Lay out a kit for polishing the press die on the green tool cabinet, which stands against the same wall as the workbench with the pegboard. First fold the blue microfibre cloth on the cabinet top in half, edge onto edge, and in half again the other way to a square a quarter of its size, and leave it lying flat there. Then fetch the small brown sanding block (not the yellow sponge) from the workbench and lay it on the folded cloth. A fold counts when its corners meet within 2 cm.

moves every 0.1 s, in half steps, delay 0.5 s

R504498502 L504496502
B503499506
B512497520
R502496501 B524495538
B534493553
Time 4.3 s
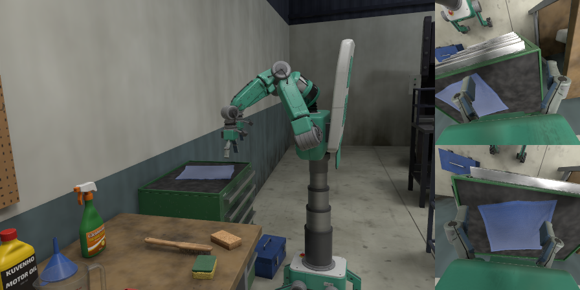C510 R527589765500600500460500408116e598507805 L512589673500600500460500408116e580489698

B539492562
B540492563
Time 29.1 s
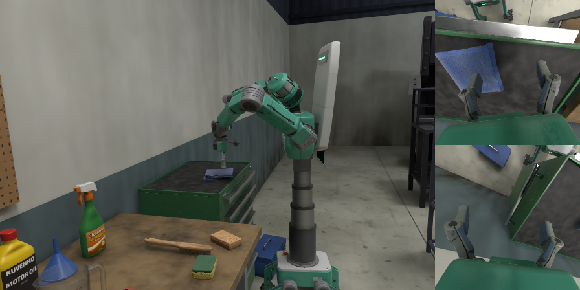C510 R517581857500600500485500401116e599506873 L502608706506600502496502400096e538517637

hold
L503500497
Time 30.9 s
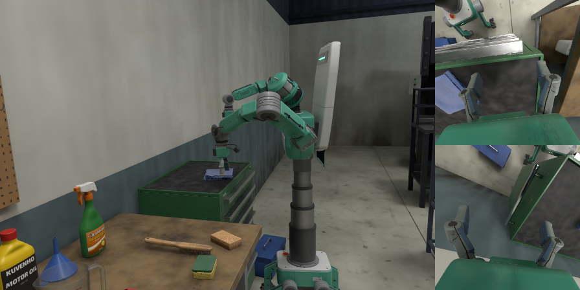C510 R517581856500600500485500401116e599506873 L502610667505600500472501404096e554526608

R502498501 L501512367499520502500e552616458
L502514365497520501500e544610470
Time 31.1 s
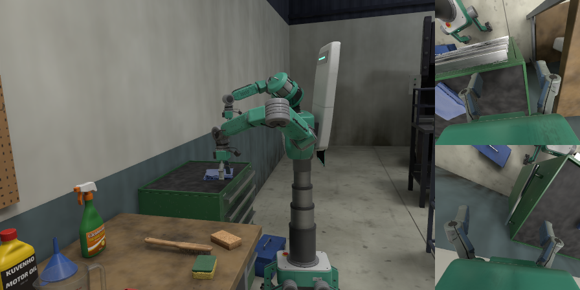C510 R517580856500600500485500401116e599506873 L503611654504600500465502406096e561533599

L503516363497518501500
L502518365497518501500
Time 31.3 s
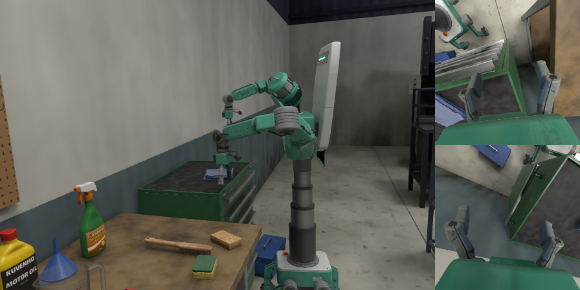C510 R517580856500600500485500401116e599506873 L503613640504600500458501409096e569541591

L500518368497518503500
L501522371497518503500
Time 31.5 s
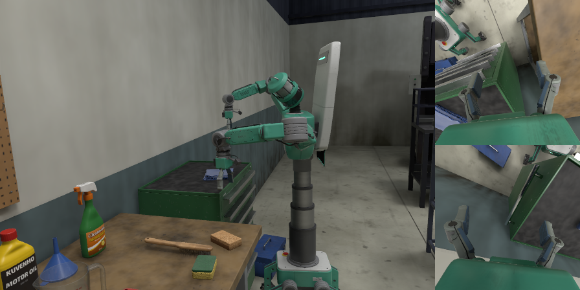C510 R517580856500600500485500401116e599506873 L502614626503600500451502413096e575551586

L502522374497516501500
L502522380497514501500
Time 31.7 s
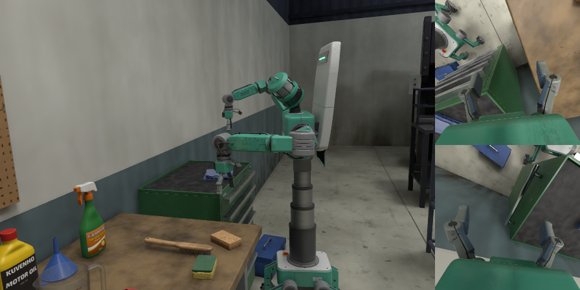C510 R517580856500600500485500401116e599506873 L502616612502600501444502417096e581564582

L501520391497514501500
L501518406497512503500
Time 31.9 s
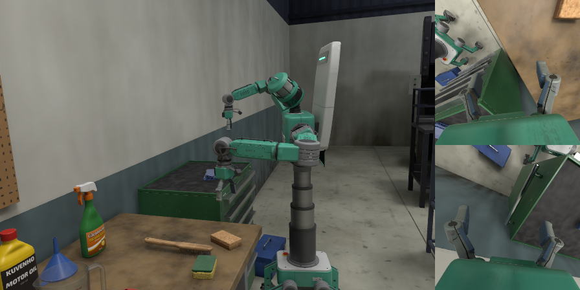C510 R517580856500600500485500401116e599506873 L502619598502600501439502421096e584571581

L500514417497510503500
L501512430497508501500
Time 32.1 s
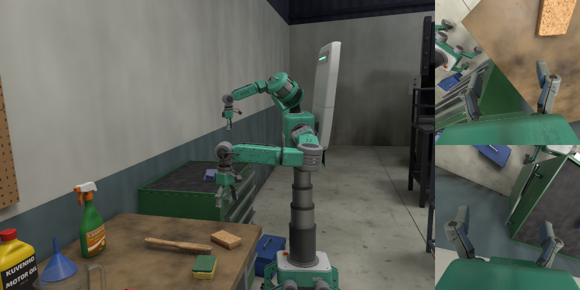C510 R517580856500600500485500401116e599506873 L502622585501600501434501425096e586575581

L501506444497506501500
L501502468
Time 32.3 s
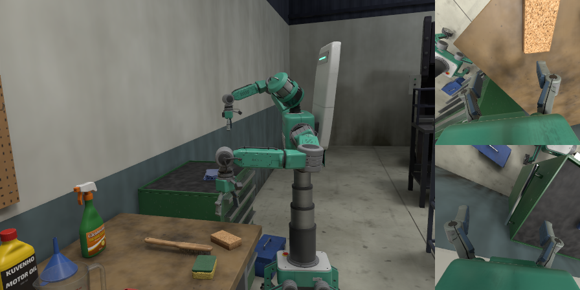C510 R517580856500600500485500401116e599506873 L502625573501600501430502428096e586575581

L502496490499502502500
hold
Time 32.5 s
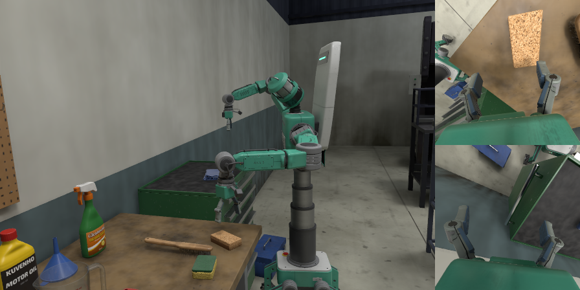C510 R517580856500600500485500401116e599506873 L502627563501600501427501432096e585573581

hold
hold
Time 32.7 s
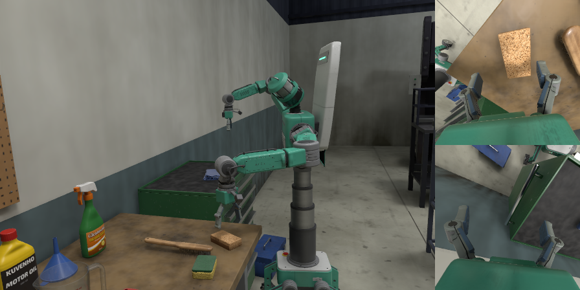C510 R517580856500600500485500401116e599506873 L502629555501600500425501434096e583569581

L504496502
L498506505
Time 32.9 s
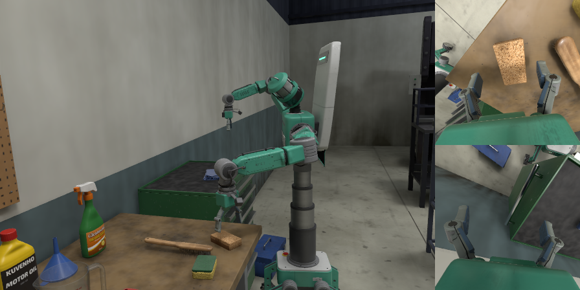C510 R517580856500600500485500401116e599506873 L502630551501600500424501435096e581567582

L489524510499500502500e476488505
L485538513499502502494
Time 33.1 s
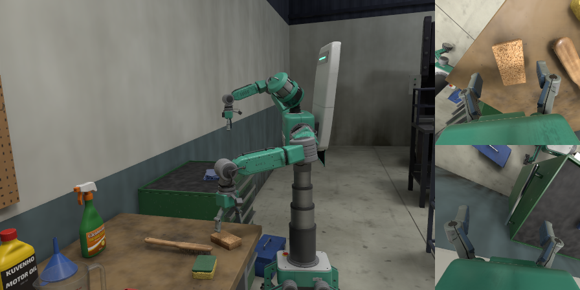C510 R517580856500600500485500401116e599506873 L502630551500600500424501436096e581567582

L491546509
L498542504499500502491
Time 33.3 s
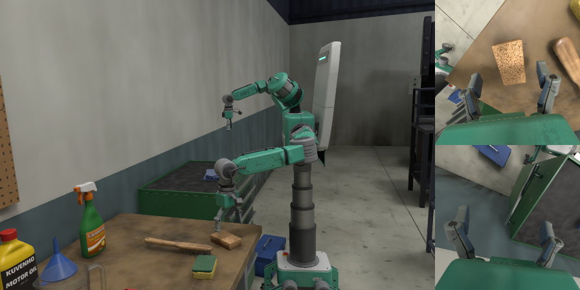C510 R517580856500600500485500401116e599506873 L502630551500600500424500435096e581567582

L504536502
L504522502500500500500
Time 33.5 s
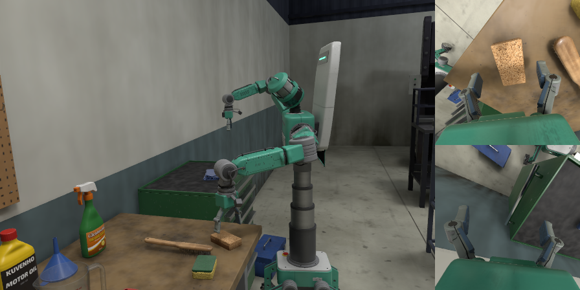C510 R517580856500600500485500401116e599506873 L501632551500600500424500436096e580567582

hold
hold
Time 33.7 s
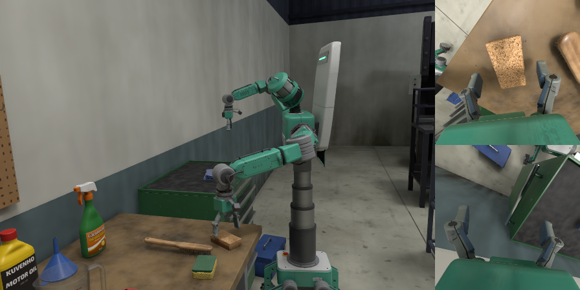C510 R517580856500600500485500401116e599506873 L499637552500600500423500436096e578566583

hold
L505496502499500502460
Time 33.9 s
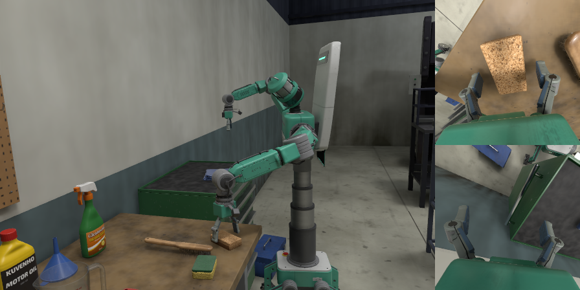C510 R517580856500600500485500401116e599506873 L499642552500600500423500436088e576565583

hold
hold
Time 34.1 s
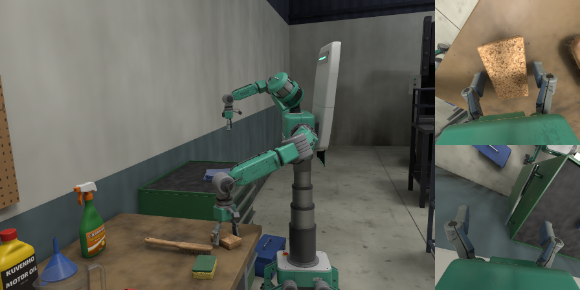C510 R517580856500600500485500401116e599506873 L499644552500600500423500436087e575565584

L503494503
hold
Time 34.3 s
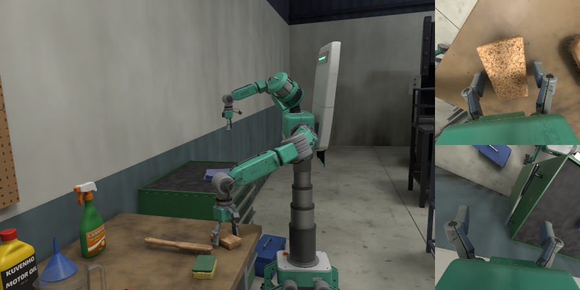C510 R517580856500600500485500401116e599506873 L499644552500600500423500436087e575565584

hold
L504494502
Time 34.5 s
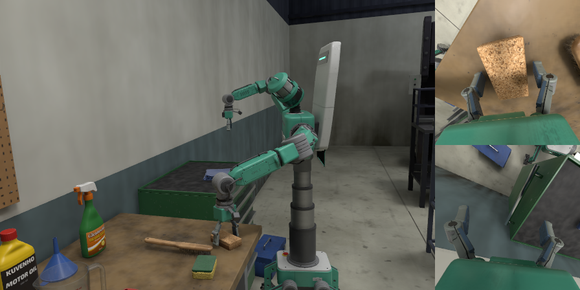C510 R517580856500600500485500401116e599506873 L499644552500600500423499436087e575565584

hold
hold
